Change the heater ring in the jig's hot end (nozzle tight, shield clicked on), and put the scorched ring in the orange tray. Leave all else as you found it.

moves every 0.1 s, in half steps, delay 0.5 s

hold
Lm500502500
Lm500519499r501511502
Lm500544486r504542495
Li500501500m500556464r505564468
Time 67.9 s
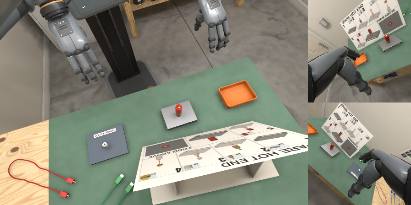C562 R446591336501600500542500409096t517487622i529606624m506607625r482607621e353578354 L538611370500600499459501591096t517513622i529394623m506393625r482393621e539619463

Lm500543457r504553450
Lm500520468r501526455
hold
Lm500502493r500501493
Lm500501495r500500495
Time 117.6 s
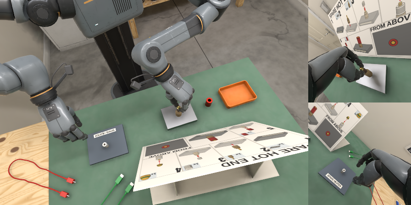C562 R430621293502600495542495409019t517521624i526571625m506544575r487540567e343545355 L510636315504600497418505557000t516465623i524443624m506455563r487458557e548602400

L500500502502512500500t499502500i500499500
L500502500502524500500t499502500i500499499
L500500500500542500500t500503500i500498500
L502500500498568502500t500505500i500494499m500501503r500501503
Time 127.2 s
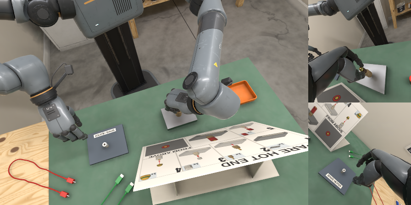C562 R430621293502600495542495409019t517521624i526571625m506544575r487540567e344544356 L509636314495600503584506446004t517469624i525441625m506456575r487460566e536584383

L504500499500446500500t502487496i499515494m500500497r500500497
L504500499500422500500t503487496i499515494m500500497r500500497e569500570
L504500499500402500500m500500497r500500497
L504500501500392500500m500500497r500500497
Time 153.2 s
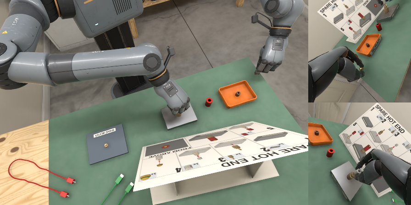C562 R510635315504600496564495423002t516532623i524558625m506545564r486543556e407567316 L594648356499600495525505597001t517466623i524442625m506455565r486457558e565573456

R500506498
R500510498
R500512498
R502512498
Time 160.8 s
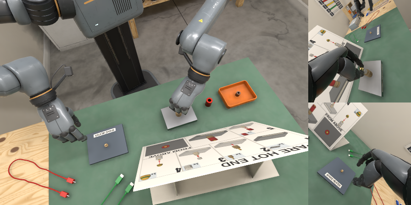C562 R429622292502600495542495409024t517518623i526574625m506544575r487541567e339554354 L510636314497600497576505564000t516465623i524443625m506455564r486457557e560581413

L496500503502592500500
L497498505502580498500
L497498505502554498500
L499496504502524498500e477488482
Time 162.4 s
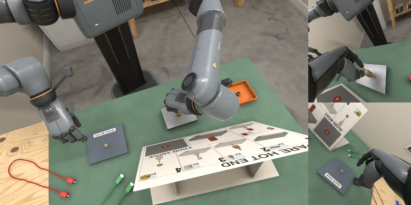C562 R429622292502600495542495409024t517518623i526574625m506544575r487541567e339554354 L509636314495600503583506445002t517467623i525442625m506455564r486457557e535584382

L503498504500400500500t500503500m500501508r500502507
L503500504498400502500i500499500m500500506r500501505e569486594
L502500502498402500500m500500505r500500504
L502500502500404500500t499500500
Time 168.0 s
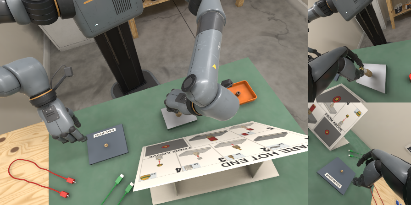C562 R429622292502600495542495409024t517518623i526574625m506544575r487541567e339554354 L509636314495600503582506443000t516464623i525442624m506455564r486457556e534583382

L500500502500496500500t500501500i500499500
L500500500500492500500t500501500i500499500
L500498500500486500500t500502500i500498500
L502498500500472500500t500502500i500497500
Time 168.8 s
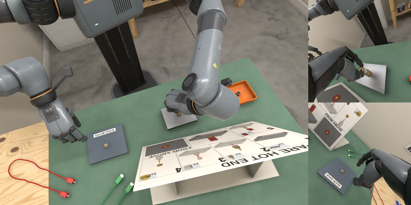C562 R429622292502600495542495409024t517518623i526574625m506544575r487541567e339554354 L509636314496600503585505448003t516467623i525440625m506455564r486457556e536583383

L503498504498400500500m500499505r500500505e564474589
L500500502500404500500
L500500502500410500500
L500500502498418500500m500500501
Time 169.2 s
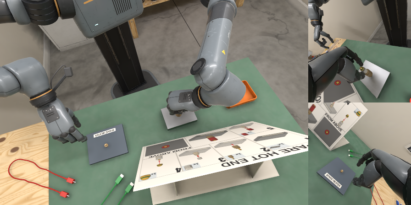C562 R429622292502600495542495409024t517518623i526574625m506544575r487541567e339554354 L510636313496600501600505498010t516472623i525435625m506457569r487460562e549583395

L501500504498424500500
L499500504498426500500e511502527
L497500505498424500500
L498500502498422498500
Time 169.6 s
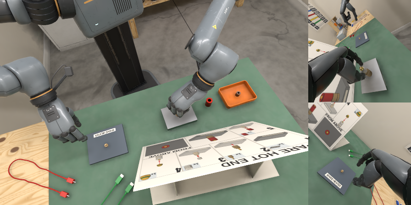C562 R429622292502600495542495409024t517518623i526574625m506544575r487541567e339554354 L510636314497600498577504564012t517473623i525434625m506456574r487460566e560576412

L500502502498416498500
L498502502498406498500
L498500500500400498500e474524444
L498500500500400498500
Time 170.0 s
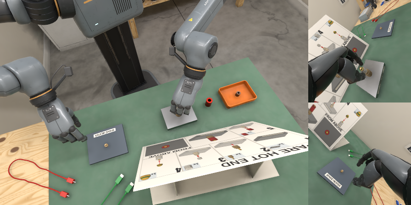C562 R429622292502600495542495409024t517518623i526574625m506544575r487541567e339553353 L510636315498600496531504595012t517473623i525434625m506456575r487460566e562575418

L498500500499408496500
L498498502501422496500
L498498502502450498500
L500500502502478498500
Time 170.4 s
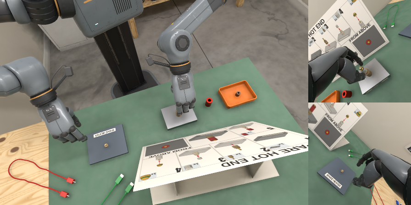C562 R429622292502600495542495409024t517518623i526574625m506544575r487541567e339554353 L510636315500600495464505593012t517473623i525434625m506456575r487460566e559582411

hold
hold
hold
L500500500500502500500t500496500i499504500
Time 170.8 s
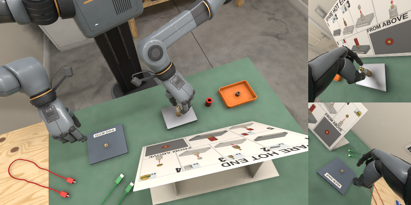C562 R429622292502600495542495409024t517518623i526574625m506544575r487541567e339554354 L510636315503600496420505560012t517473623i525434625m506456575r487460566e552587399

L500500500500504500500
L500500502500504500500t500496500i500504500
L500500502500504500500t500496500i499505500
hold
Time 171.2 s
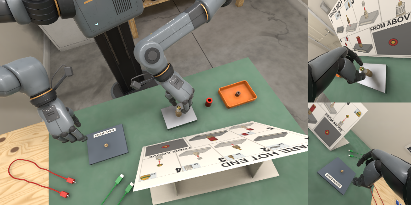C562 R429622292502600495542495409024t517518623i526574625m506544575r487541567e339554354 L510636316504600497419505558012t517473623i525434625m506456575r487460566e551587398

L500500500500504500500t500497500i500505500e500492498
L500500500500506500500t500496500i500501500
L500500500500508500500t501500500i500502499
L498500500500510500500t501495498i500507497m500500499r500500499
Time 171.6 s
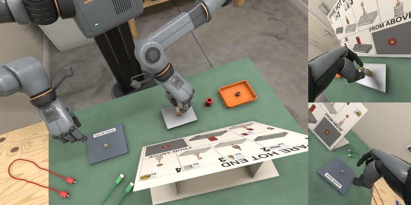C562 R429622292502600495542495409024t517518623i526574625m506544575r487541567e339554354 L510636316504600497420505560005t517469623i525438625m506456575r487460566e552587399

L500500500500516500500t501490497i499512496m500500497r500500497
L500500500500534500500t501487496i499515495
L500500500500554500500m500500497r500500497
L500500500500574502500m500500497r500500497e536478559
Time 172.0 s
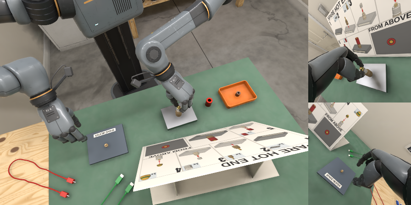C562 R429622292502600495542495409024t517518623i526574625m506544575r487541567e339554354 L510636316504600496423505563002t517466624i525440625m506456575r487460566e552585400

L502500500500590502500t503488496m500500497
L502500500500596502500i499514494m500500497r500500497
L500500500500594502500t504488496m500500497r500500497
Re500498500 L500500498498586502500e510462525
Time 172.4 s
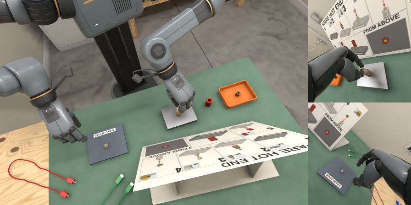C562 R429622292502600495542495409024t517518623i526574625m506544575r487541567e339554354 L510636315504600496441506580000t515465623i524443625m506456572r487460563e556584405

L500500498500580502500m500500497r500499497
L502500498500574502500e494456489
L502500498500570502500
L500498498500570502500m500499498r500499499
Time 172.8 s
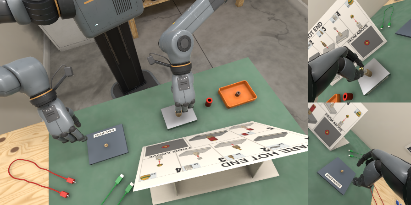C562 R429622292502600495542495409024t517518623i526574625m506544575r487541567e339554354 L510636315501600495505505600000t515464623i524442625m506456568r487459560e562579417

Re500500500 L500498498502576502500e485522460
L500498498500586502500
L498498498500592502500
L498498498502596502500
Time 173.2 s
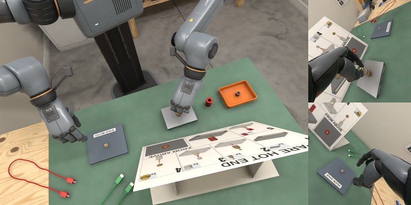C562 R429622292502600495542495409024t517518623i526574625m506544575r487541567e339554354 L510636314498600496558505581000t516465623i524443625m506456565r487459557e561571415

L498500498502596502500e434518410
L498500500500596500500
L498498500500590500500
L498498500502578500500
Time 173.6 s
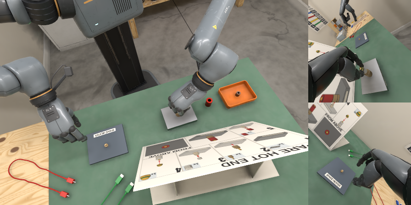C562 R429622292502600495542495409024t517518623i526574625m506544575r487541567e339554354 L510636314496600498594505533000t516465623i524443625m506455564r486458557e556578405

L500498500502554498500
L500498502502526498500
hold
hold
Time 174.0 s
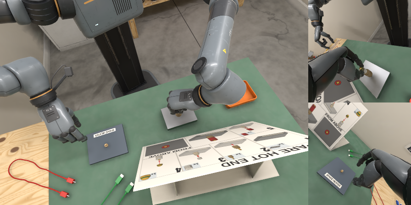C562 R429622292502600495542495409024t517518623i526574625m506544575r487541567e339554354 L509636314494600501593506464000t516465623i524443625m506455564r486458556e542582387

hold
hold
hold
hold
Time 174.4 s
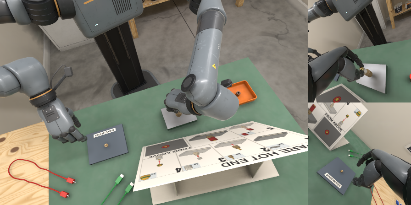C562 R429622292502600495542495409024t517518623i526574625m506544575r487541567e339554354 L509636314495600503581505442000t516465623i524442625m506455564r486458556e535582382

hold
L500498500500498500500t502494498i499507497
L500498500500496500500t501500500i500501500
L500498500500494500500t500501500i500499500
L500498500500488500500t500502500i500498500e512492508
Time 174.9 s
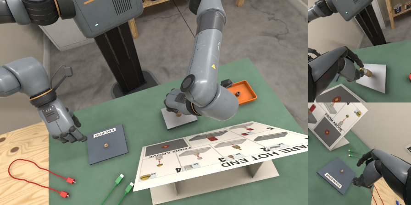C562 R429622292502600495542495409024t517518623i526574625m506544575r487541567e339554354 L509636314496600503581505442000t516465623i524443625m506455564r486458556e535582382

L500500500500474500500t500502500i500498500
L502500500500458500500t500502500i500497500
L504500501500432500500t501506500i501494500m500501504r500501504
L504498501500410500500m500500506r500501505e580490580
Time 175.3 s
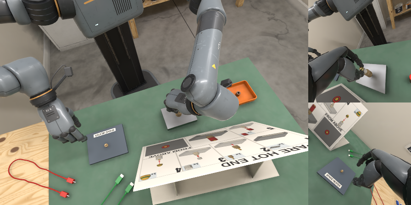C562 R429622292502600495542495409024t517518623i526574625m506544575r487541567e339554354 L509636314496600503583505444001t516466623i525441625m506455564r486458556e535582382

L505498503500400500500m500500506r500501505
L503498504500398500500t500502501m500500506r500501506
L501498504498400500500m500501505r500501505
L500500502498402500500m500501504e536442569
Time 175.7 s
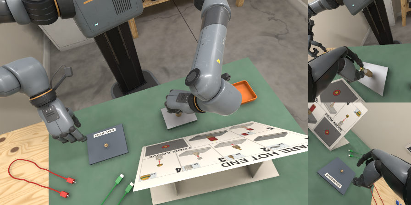C562 R429622292502600495542495409024t517518623i526574625m506544575r487541567e339554354 L509636314496600502594505466005t516468623i525439625m506455564r486458557e544581389

L500500502498416500500r500500502
L501500504498428500500m500500501e507444529
L499502504498436500500m500500501e509484527
L498500502498436500500
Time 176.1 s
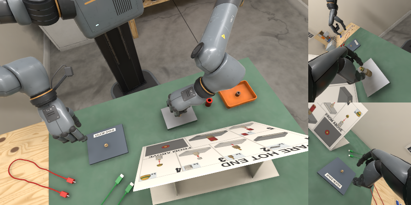C562 R429622292502600495542495409024t517518623i526574625m506544575r487541567e339554354 L510636314496600499592504539012t516473623i525434625m506456571r487460564e558576408

L499502504500430500500
L499500504500426500500
L498500502498416498500
L498500500498406498500
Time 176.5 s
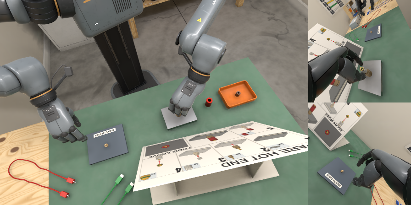C562 R429623292502600495542495409024t517518623i526574625m506544575r487541567e339554353 L510636314498600497554504584012t516474624i525434625m506456574r487460566e561566415

L498500500500398498500
L500500502500398498500
L500502502500412498500e457518428
L498502502502428498500
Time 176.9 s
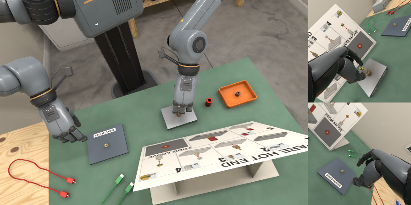C562 R429622292502600495542495409024t517518623i526574625m506544575r487541567e339554354 L510636315499600496504504600012t516474624i525434625m506456575r487460566e561572415

L498500502502458498500
L498500502502484498500
hold
hold
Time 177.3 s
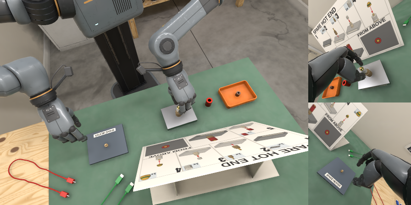C562 R429622292502600495542495409024t517518623i526574625m506544575r487541567e339554353 L510636316502600495436505577012t516474624i525434625m506456575r487460566e555578402

hold
hold
hold
L500502500
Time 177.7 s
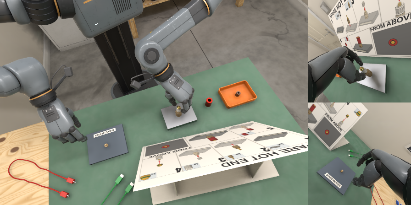C562 R429622292502600495542495409024t517518623i526574625m506544575r487541567e339553353 L510636316504600496418506557012t516474624i525434625m506456575r487460566e551579397

hold
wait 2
L498500498500502500500t501494500i500505500
L497500496500504500500
L500500498500504500500t500494500i499505500
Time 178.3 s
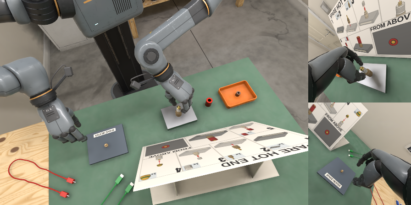C562 R429622292502600495542495409024t517518623i526574625m506544575r487541567e339553353 L510636316504600497418506557012t516474624i525434625m506456575r487460566e551580397

L500500500500504500500t500494500i500505500
L500500502500504500500i500505500
L500500500500504500500t501496499i500503499
L500500500500504500500t501494497i500506497m500500498r500500498
L500502500500506500500m500500497r500500497
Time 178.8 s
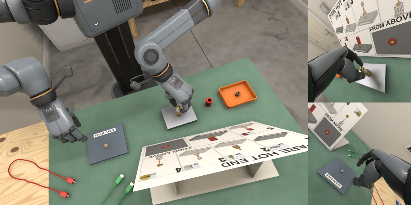C562 R429622292502600495542495409024t517518623i526574625m506544575r487541567e339553353 L510637315504600497419506559005t517469624i525438625m506456575r487460566e551579397

L502500500500512500500t500491498i499508498
L502500502500518500500i499509498m500500497r500500497
L502500500500534502500t501490498i499510498m500500497r500500497e520486525
L502500500500552502500t502489497i499511497m500500497
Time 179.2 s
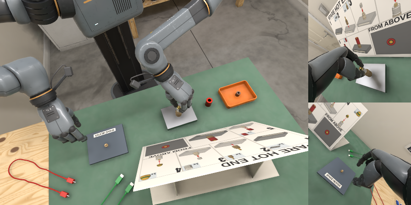C562 R429622292502600495542495409024t517518623i526574625m506544575r487541567e339553353 L510636315504600496421506561001t517466624i525440625m506456575r487460566e552579398

L502500500500574502500t502488496i499511496m500500497r500499498
L502502498500590502500t503487496i499512495m500500497r500499498e538482567
L502502498500596502500m500500497r500499497
L502502498500596502500t503488496i499510496m500500497
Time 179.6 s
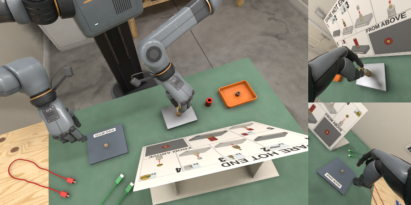C562 R429622292502600495542495409024t517518623i526574625m506544575r487541567e339554354 L510636315504600496429506570000t516465624i525442625m506456571r487460563e554578401

L502502498498584502500t503486496i499512496r500499498e506460523
L501500496498572502500t503485495i499513495m500499498r500499498
L501500496500568502500i499514494
L501500496500564502500
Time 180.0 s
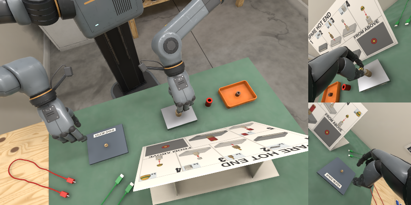C562 R429622292502600495542495409024t517518623i526574625m506544575r487541567e339554354 L510636315501600496478505598000t516465624i524443625m506456567r487459560e561574413

L501500496500562500500t503486496i499512495m500500499e490496477
L501500496500566500500t503485495i499513495
L499500494500576502500
L497500494500588502500e475550445
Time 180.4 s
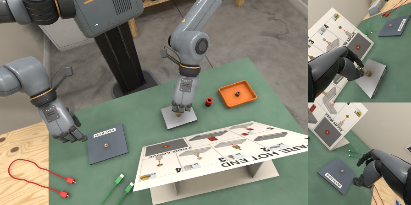C562 R429622292502600495542495409024t517518623i526574625m506544575r487541567e339554354 L510636315498600496538505592000t516465624i524443625m506456565r486458557e561566416

L497500494500594502500
L495500497500596502500
L495500497500598502500e433526416
L495500497500598502500
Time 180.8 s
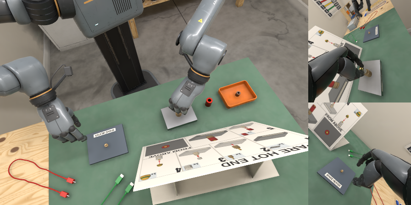C562 R429622292502600495542495409024t517518623i526574625m506544575r487541567e339554354 L510636314497600497577504564000t516465624i524442625m506455564r486458557e559570410

L496500499502586502500
L496500499502570500500
L496500499502542500500
L496500499500518500500
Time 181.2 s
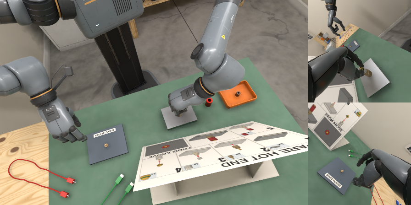C562 R429622292502600495542495409024t517518623i526574625m506544575r487541567e339554354 L510636314495600499600505500000t516464623i524442625m506455563r486458557e548578394

L498500500
Li499515494
hold
Lt503490497i499511496
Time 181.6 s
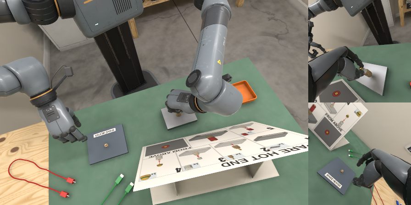C562 R429622292502600495542495409024t517518623i526574625m506544575r487541567e339554353 L509636314495600503584506446000t516464623i524442625m506455563r486458557e535580382

Lt502494499i500506498
L498500498500498500500t500499500i500501500
L498502498500494500500t500501500i500499500e502492500
L500502500500492500500i500498500e507490503
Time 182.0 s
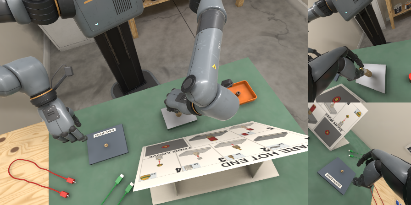C562 R429622292502600495542495409024t517518623i526574625m506544575r487541567e339554353 L509636314495600503581506442000t516464623i524442625m506455563r486458557e534580381

L500502500500484500500t500501499e516496509
L500502500500468500500t500502500i500497500
L502500502500448498500t500508500i501493500m500501504r500501503
L504498501500422500500t501508500m500500506r500501505
L504498501500404500500t501506500i500496500m500499507r500500506e581486584
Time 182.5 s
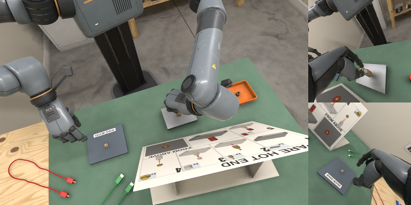C562 R429622292502600495542495409024t517518623i526574625m506544575r487541567e339554353 L509636314495600503583505445002t516466624i525441625m506455563r486458557e535579382

L504498501500398500500t501502500m500500506r500501506
L503498504500402500500t500499500m500500505r500501505
L501498504498408500500t500499500m500501504e540450570
L500498502498414500500
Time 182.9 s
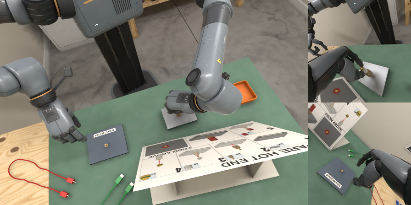C562 R429622292502600495542495409024t517518623i526574625m506544575r487541567e339554354 L509637313496600501598505481010t516472624i525435625m506456567r487458559e545579391

L500498502498426500500r500500501e508430535
L500498502498436500500
L500500502498442500500e501466516
L499502504500442500500e514520522
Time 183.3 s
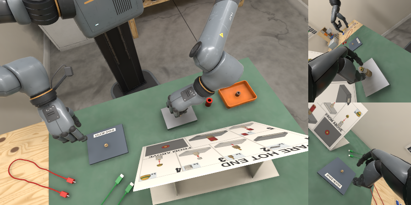C562 R429622292502600495542495409024t517518623i526574625m506544575r487541567e339554354 L510637314496600499590504544013t517474624i525434625m506456573r487459565e558571408

L496502503500436498500e519562519
L500500502498430498500e514570510
L500498502498420498500
L500500500498408498500
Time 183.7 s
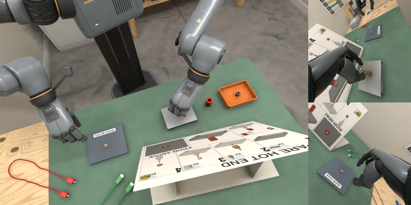C562 R429622292502600495542495409024t517518623i526574625m506544575r487541567e339554354 L510636314497600497555504583012t517474624i525434625m506456575r487459566e559560413

L498500500498400498500e479528447
L498500502500398498500
L498500502502408498500
L498500500502422498500e456512434
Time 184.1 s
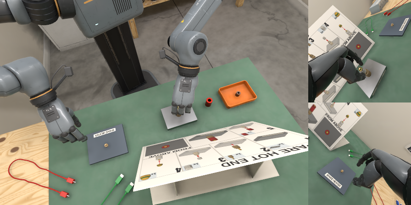C562 R429622292502600495542495409024t517518623i526574625m506544575r487541567e339553353 L510636315499600496509504600012t517474624i525434625m506456575r487459566e561572415

L498502502502448498500
L498500502502478498500
hold
hold
